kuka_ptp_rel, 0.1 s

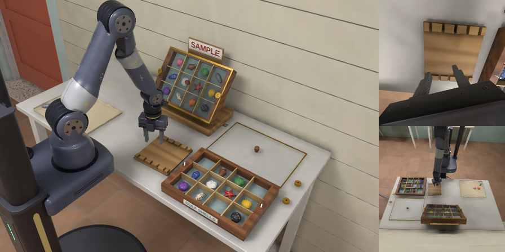R joints 17 40 115 -1 25 -41, 376 -95 888, 0 -1 -100, 42 -91 1, 53. Torso joints 575. Base. Camera -460 -880 1840, 64 47 -61, 61 -79 3

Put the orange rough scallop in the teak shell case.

PTP_REL {A1 -4.68, A2 -0.39, A3 0.85, A4 -0.87, A5 -0.36, A6 3.49}
